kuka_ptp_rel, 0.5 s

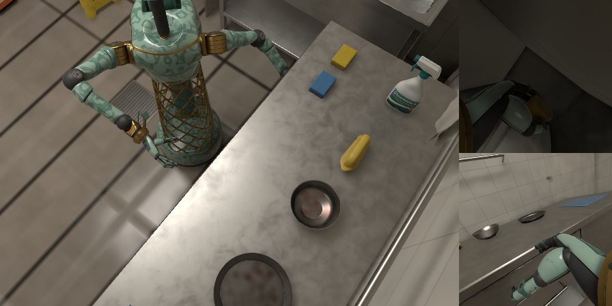R joints 126 36 44 107 -23 7 33, 474 -6 953, 3 89 -46, 100 -5 -3, 81, tips 13 -9 104, 18 87 105, 4 88 106. L joints 133 130 21 65 56 -36 -78, 267 576 755, 99 -9 -10, -9 -100 1, 35, tips 11 -14 104, 24 -63 105, 6 -61 105. Torso joints 579. Camera 994 134 2188, -37 4 -93, 13 99 -1

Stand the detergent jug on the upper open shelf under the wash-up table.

R: PTP_REL {A1 0.01, A2 0.05, A3 0.00, A4 0.03, A5 -0.01, A6 -0.01, A7 -0.01}
L: PTP_REL {A1 2.71, A2 -0.06, A3 -2.63, A4 -2.90, A5 -1.02, A6 -1.33, A7 0.97}
L: GRIP(20.9)
L: SET_thumb({thumb_x 1.2, thumb_y 8.3, thumb_z 6.9})
L: SET_index({index_x -0.5, index_y -5.2, index_z 3.6})
L: SET_middle({middle_x -0.6, middle_y -2.8, middle_z 1.4})
